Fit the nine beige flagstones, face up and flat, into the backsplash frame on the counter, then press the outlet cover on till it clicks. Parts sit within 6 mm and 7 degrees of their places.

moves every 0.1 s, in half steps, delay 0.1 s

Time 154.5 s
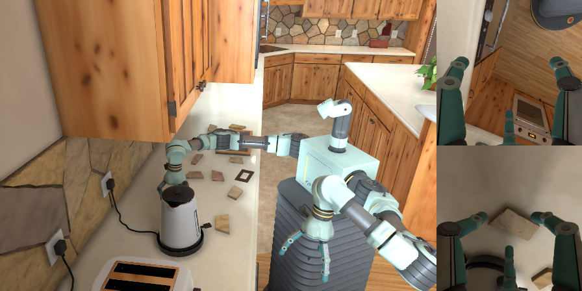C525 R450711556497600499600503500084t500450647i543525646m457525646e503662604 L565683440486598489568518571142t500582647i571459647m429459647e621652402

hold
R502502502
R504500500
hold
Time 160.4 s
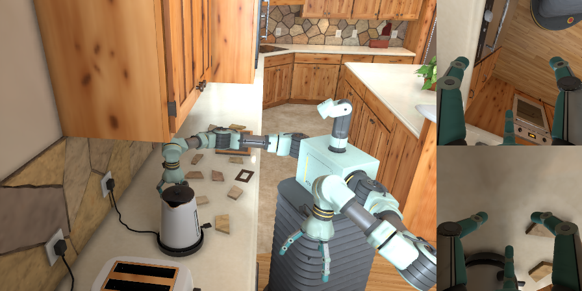C525 R450703556500600500600500501084t500450647i543525647m457525647e503655602 L566683440486598489568518571142t500582647i571459647m429459647e621652402

hold
hold
hold
hold
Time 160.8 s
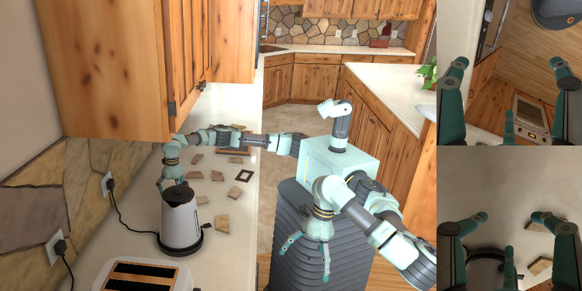C525 R450701556500600500600500501084t500450647i543525647m457525647e503654602 L566683440486598489568518571142t500582647i571459647m429459647e621652402

R518498507497496512500t500496500i503502500m497502500
R535498512494492526500t500488500i510506500m490506500
R547498519492490536500t500486500i512507500m488507500
R559498521492486536500
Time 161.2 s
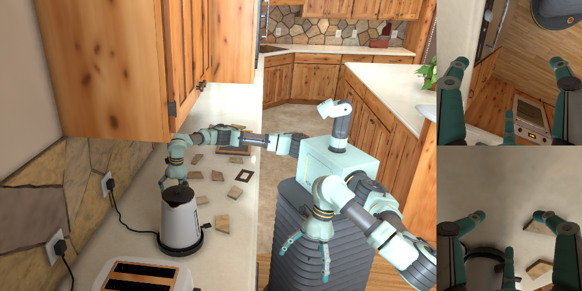C525 R454702557487599498599513504103t500440647i551530647m449530647e505657613 L565683440486598489568518571142t500582647i571459647m429459647e621652402

R586498529494478530500
R608504532499472522500
R610514533503470512500
R591522527506476506500
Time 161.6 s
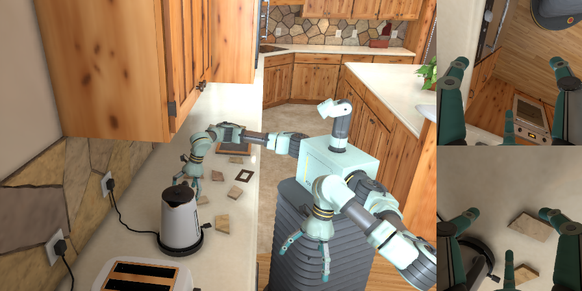C525 R471703563472596493594529520113t500435647i556532647m445532647e510661631 L566683441486598489568518571142t500582647i571459647m429459647e621652402

R555518517504484500500
hold
hold
hold
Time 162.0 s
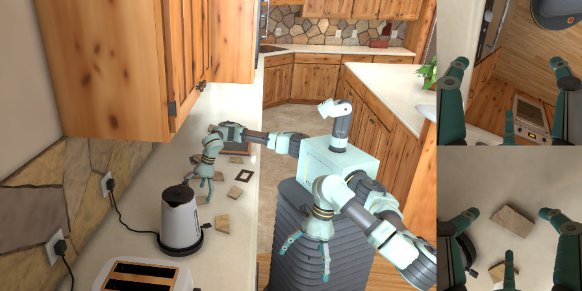C525 R476705564473596493593528525113t500435647i556532647m445532647e512662635 L565683440486598489568518571142t500582647i571459647m429459647e621652402

hold
R500516502507500478500t500506500i496498500m504498500
R496534502513500457500
R496548500513500453500m504498500
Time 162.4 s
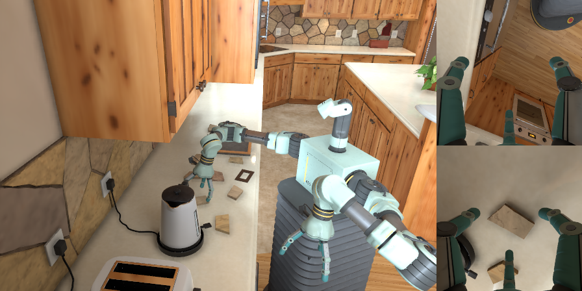C525 R476709565488599497596512526105t500440647i553531647m447531647e510662631 L566683441486598489568518571142t500582647i571459647m429459647e621652402

R496548498508500464500i496498500m504497500
R500538500505500480500i496498500m504497500
R502524502t500501500i496498500m504497500
Rt500502500i496497500m504498500
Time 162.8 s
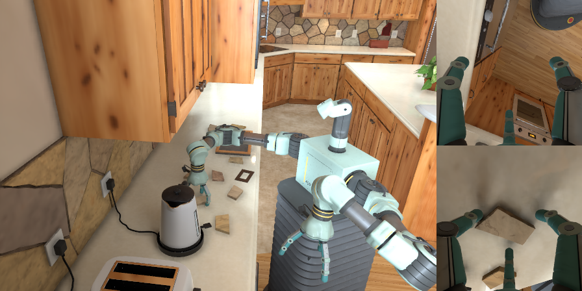C525 R476716564500600501597499526098t500442647i549529647m452528647e508664626 L565683440486598489568518571142t500582647i571459647m429459647e621652402

Rt500503500i496497500m504498500
Rt500504500i496497500m504498500
Rt500504500i496498500m504498500
Rt500503500i496498500m504498500
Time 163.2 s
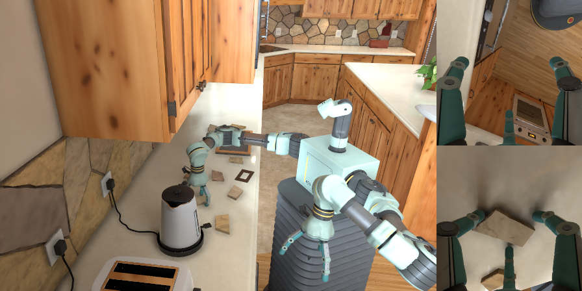C525 R476716564500600501597500526089t500445647i545526647m455526647e508664626 L566683440486598489568518571142t500582647i571459647m429459647e621652403

Rt500503500i496498500m504498500
Rt500504500i496498500m504497500
Rt500499500i496497500m504497500
Ri496497500m504497500
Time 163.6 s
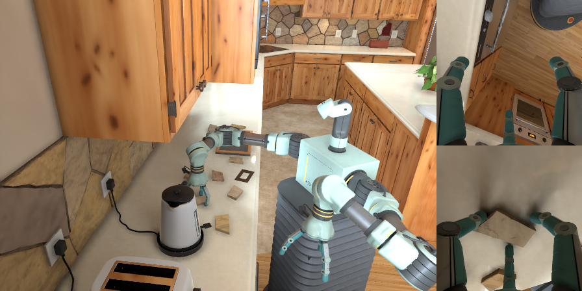C525 R476716564500600501597500526080t500447647i540523647m460523647e508664626 L566683440486598489568518571142t500582647i571459647m429459647e621652402

Ri496497500m504498500
Ri495498500m505498500
Ri495498500m505498500
Ri495498500m504498500
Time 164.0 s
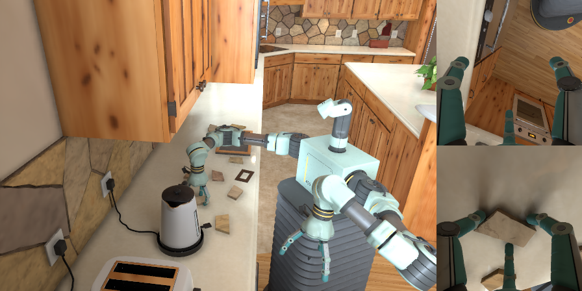C525 R476716564500600501597500526075t500446647i535521647m465521647e508664626 L566683440486598489568518571142t500582647i571459647m429459647e621652402

Ri495497500m504497500
Ri495497500m500499500
Ri495497500
Rt500501500i498499500m502499500
